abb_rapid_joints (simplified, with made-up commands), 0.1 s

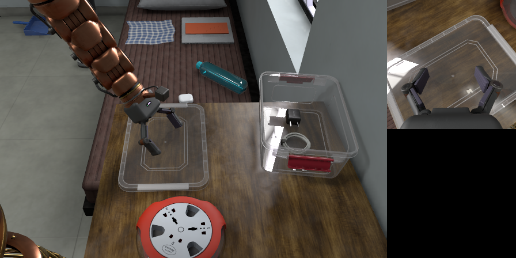R joints 38 17 -14 28 134 -11 145, 358 -398 19, -31 -56 -77, -87 49 0, 96. Torso joints 577. Camera -224 -446 641, 71 -2 -71, -2 -100 0
MoveAbsJ [38.2,17.0,-13.6,27.7,134.2,-10.7,144.6], v10, fine, tool0;
g_MoveTo 96.0;
Set_torso [576.8];

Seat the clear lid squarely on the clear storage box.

MoveAbsJ [33.8,16.8,-13.5,28.5,136.0,-10.6,146.8], v200, fine, tool0;
